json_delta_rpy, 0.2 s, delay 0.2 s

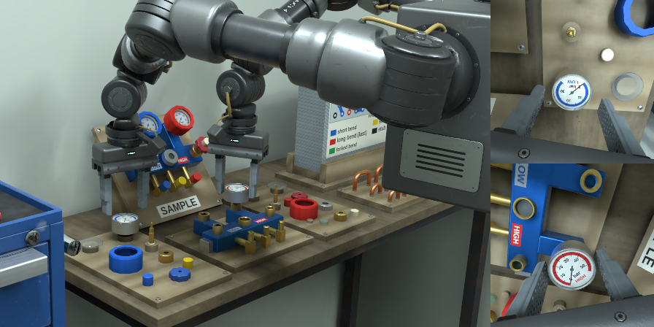R 530 -31 72, 0 0 -100, 96 29 0, 56. L 641 173 69, 0 0 -100, 32 95 0, 63. Base. Camera -340 1237 595, 53 -79 -29, -82 -57 4

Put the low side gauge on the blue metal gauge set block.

{"right": {"position": {"x": 0.3, "y": 0.0, "z": -0.1}, "rotation": {"roll": 0.0, "pitch": -0.1, "yaw": -0.9}, "grip": 0.39}}
